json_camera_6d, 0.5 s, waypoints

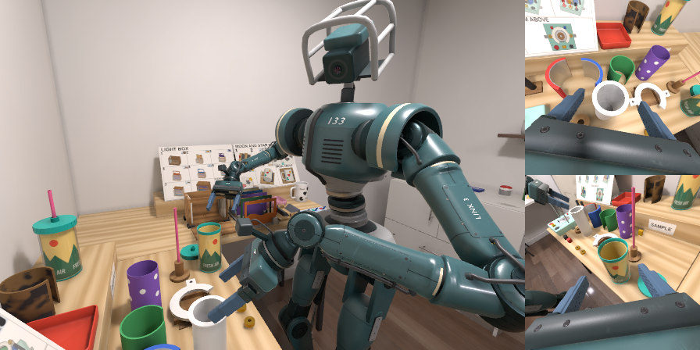R -154 124 920, -18 71 -68, -98 -6 20, 88. L -78 227 474, -75 63 17, 1 -24 97, 95. Base. Camera 517, 2 -97 -23
{"right": {"position": [-0.154, 0.124, 0.920], "rotation": [-0.103, -0.705, -0.702, -0.978, -0.056, 0.200], "gripper": 0.088}, "left": {"position": [-0.078, 0.227, 0.474], "rotation": [-0.656, -0.735, -0.173, 0.015, -0.241, 0.970], "gripper": 0.095}, "base": [0.000, 0.000, 0.000]}

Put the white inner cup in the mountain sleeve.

{"right": {"position": [-0.154, 0.124, 0.920], "rotation": [-0.103, -0.705, -0.702, -0.978, -0.056, 0.199], "gripper": 0.088}, "left": {"position": [-0.101, 0.255, 0.480], "rotation": [-0.655, -0.736, -0.168, 0.015, -0.236, 0.972], "gripper": 0.092}, "base": [0.000, 0.000, 0.000]}
